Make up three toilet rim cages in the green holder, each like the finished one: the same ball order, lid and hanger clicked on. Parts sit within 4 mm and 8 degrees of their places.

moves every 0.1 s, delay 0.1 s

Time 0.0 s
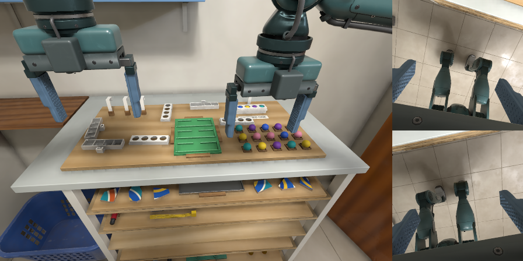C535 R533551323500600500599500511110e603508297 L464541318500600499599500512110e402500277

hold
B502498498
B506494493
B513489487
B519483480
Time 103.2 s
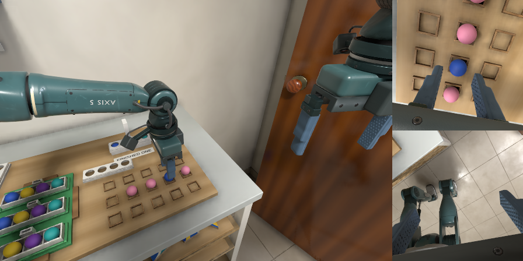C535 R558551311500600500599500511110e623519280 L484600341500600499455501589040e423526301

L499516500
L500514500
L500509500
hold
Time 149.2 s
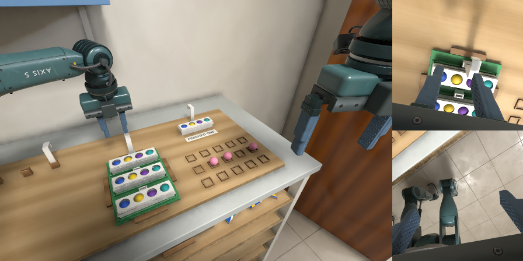C535 R558551311500600500599500511110e623519280 L441581360496600508590500544038e402525290

L449508486499499500500
L450512486
L451515486498499499500
L451516487e479506479
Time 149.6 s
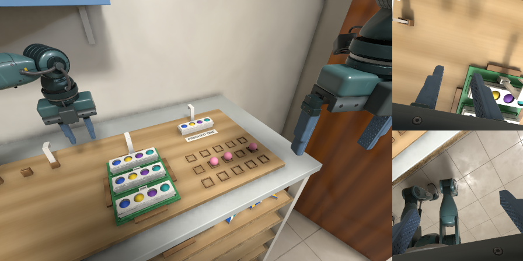C535 R558551311500600500599500511110e623519280 L419584354496600507589500545038e389529280

L455517489
L462517490
L473515492499500500500
L484512496
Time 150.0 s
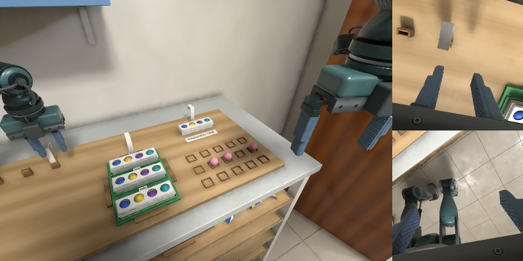C535 R558551311500600500599500511110e623519280 L401592349497600506589500546038e383532273

L493506498
L498502499
hold
hold
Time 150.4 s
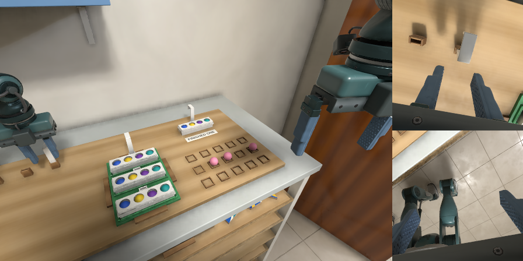C535 R558551311500600500599500511110e623519280 L398594348497600505589500546038e382533272

L498501504
L496502509
L494503513
L493504515500501500500
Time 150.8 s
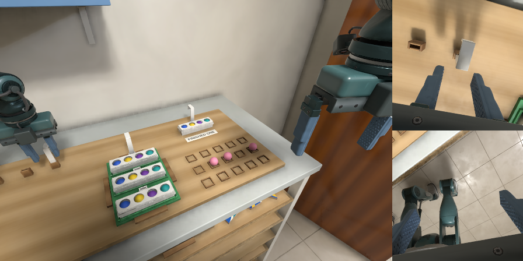C535 R558551311500600500599500511110e623519280 L396595352497600505589500546038e384534275

L494506511
L497508505
hold
hold
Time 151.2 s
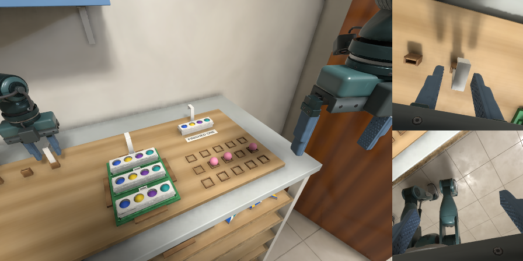C535 R558551311500600500599500511110e623519280 L395598355498600505589500545038e386535278

L500500500500500501470
hold
hold
hold
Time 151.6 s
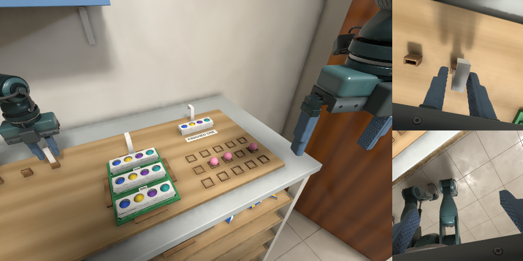C535 R558551311500600500599500511110e623519280 L395598355497600505589501545018e386535278

hold
hold
hold
L500500500500500500495
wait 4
L500493500
L500486501
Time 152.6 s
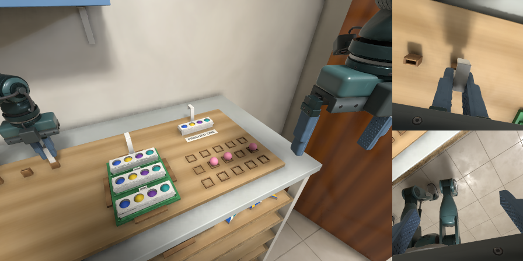C535 R558551311500600500599500511110e623519280 L395598355497600505589501545013e386535278

L503480500
L508478499
L522480498
L535485496501500500500
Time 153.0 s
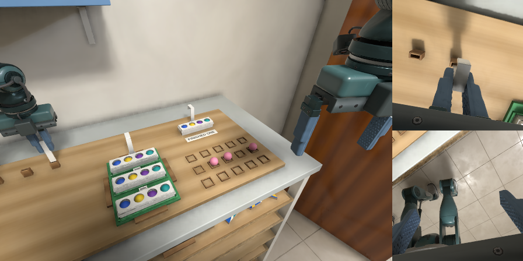C535 R558551311500600500599500511110e623519280 L397589355497600505589501545013e387531278

L544490494
L548492493e507489505
L549494494
L550496494501500500500
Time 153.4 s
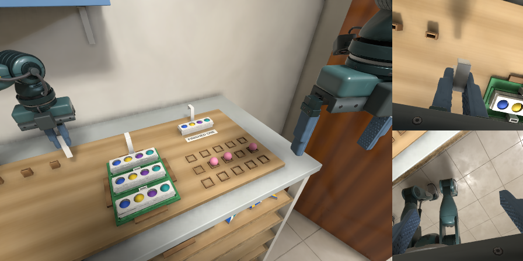C535 R558551311500600500599500511110e623519280 L417584352496600506589501545013e390527280

L551499493
L550500493
L550502494501500500500
L550504494
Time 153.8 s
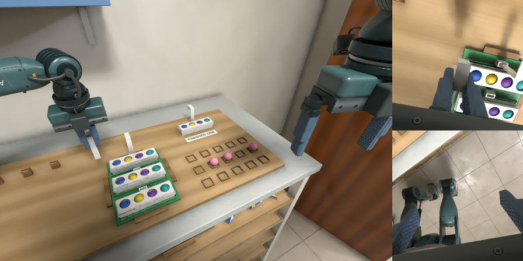C535 R558551311500600500599500511110e623519280 L442584349495600508589501545013e397526286

L545506494
L539509495e520499514
L527511497e514499509
L515510498501501500500
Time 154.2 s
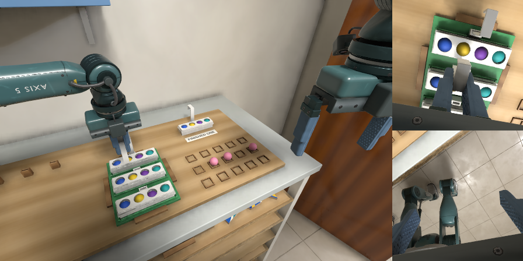C535 R558551311500600500599500511110e623519280 L458587347495600508589501545013e405525292

L506506499
L501502500
hold
hold
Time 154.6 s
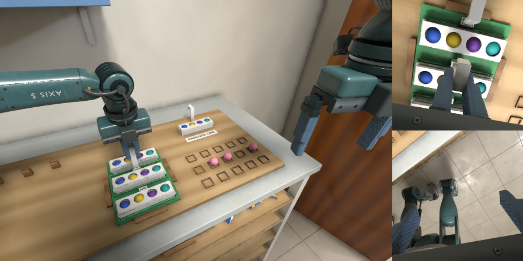C535 R558551311500600500599500511110e623519280 L460589346495599509590500545013e406526293

hold
hold
hold
L499500500
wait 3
L500502500
L500504501
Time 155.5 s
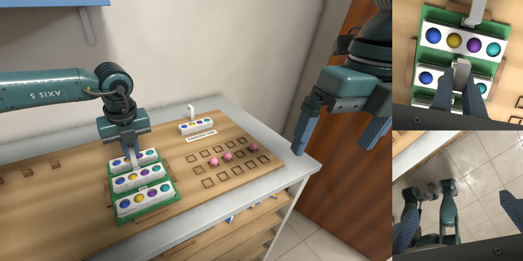C535 R558551311500600500599500511110e623519280 L460590346495599509589500545013e405526293

L500506501
L500506500
L500507500
L500509500
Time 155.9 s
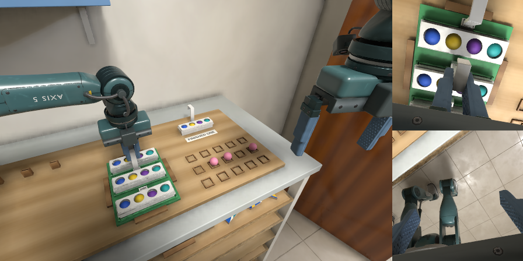C535 R558551311500600500599500511110e623519280 L460592347495599509589500545013e406527293

L500511500
L500513500
L499517500499500499500
L499521500
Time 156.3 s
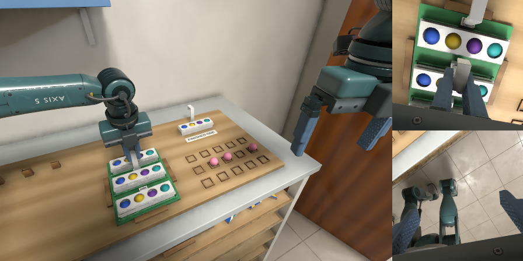C535 R558551311500600500599500511110e623519280 L460595346496600508589500545013e406529294

L500512500
L499516500
L499517500
L499516500
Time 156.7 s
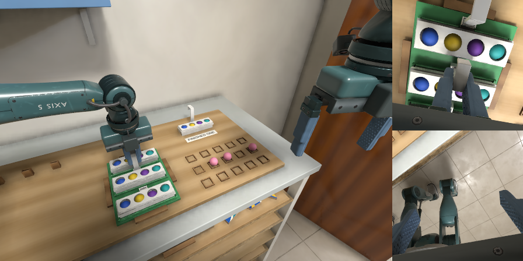C535 R558551311500600501599500511110e623519281 L460596347496599510589500545013e405529294

L499511499
L500506499
L500500499
L500494499
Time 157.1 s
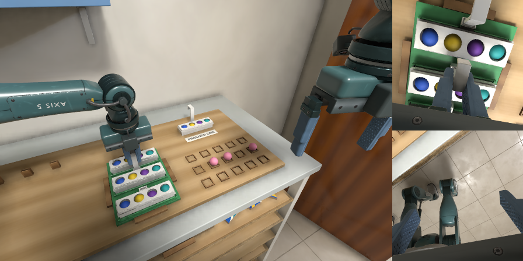C535 R558551311500600500599500511110e623519280 L460595347496599509589500545013e405529294

L500493500
hold
hold
hold
